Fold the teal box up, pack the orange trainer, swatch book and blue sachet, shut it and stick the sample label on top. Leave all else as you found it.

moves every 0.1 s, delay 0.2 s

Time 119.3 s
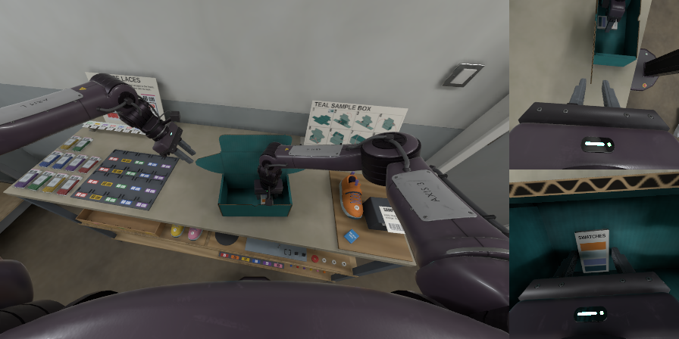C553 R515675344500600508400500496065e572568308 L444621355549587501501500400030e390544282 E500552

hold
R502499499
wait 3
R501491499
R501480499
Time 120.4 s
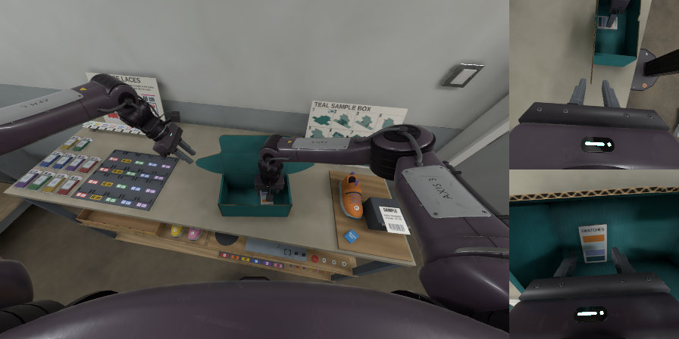C553 R516662344500600508400500496065e575560309 L444621355549587500501500400030e390544282 E500552

R513457496499498500500
R525469493498496500500
R541483489497493500500
R554494486496491499500
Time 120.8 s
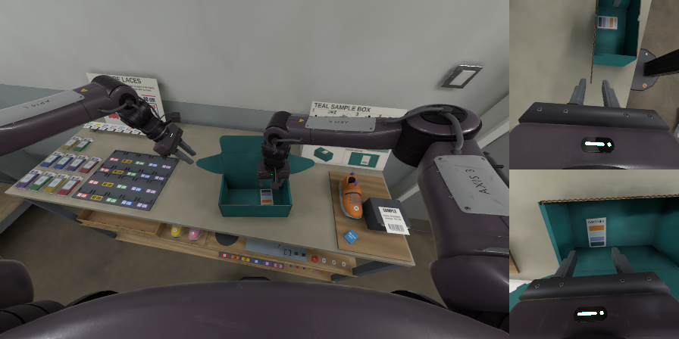C553 R521644343500600507400500493065e584551307 L444622355549587500501500400030e390544283 E500552

R560500484496490499500e538491479
R560501482496490499500e536484476
R558500479496490499500e535488473
R556501474496489499500e533496471
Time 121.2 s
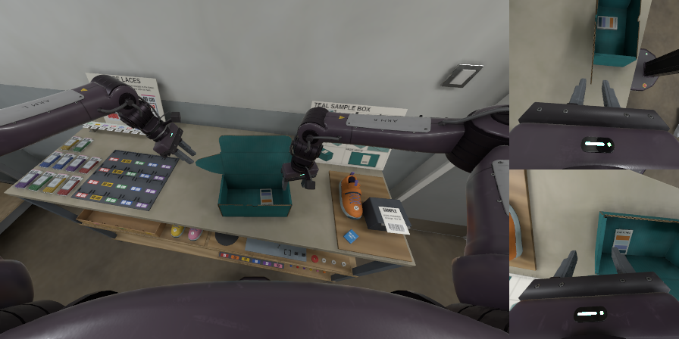C553 R546642337500600501402501478065e602545297 L444621355549587500501500400030e389544282 E500552

R555502470496489499500e532500468
R554501467496489498500e531502465
R552501464496489498500e529503462
R550502461496490498500e525504460
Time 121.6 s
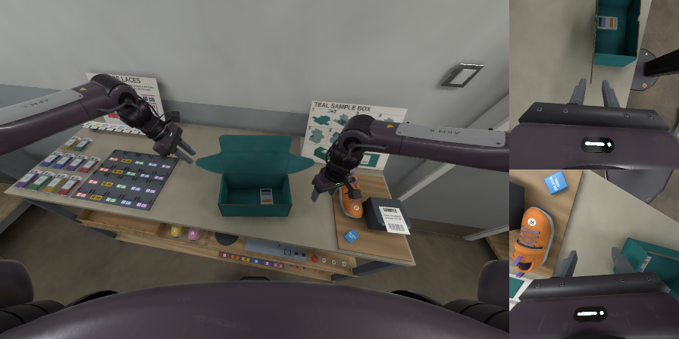C553 R570643324502600496408500461065e619545281 L444621355549587501501500400030e389544283 E500552

R546501460496490497500
R540501461496490497500
R529501470497492498500
R519500480498495499500
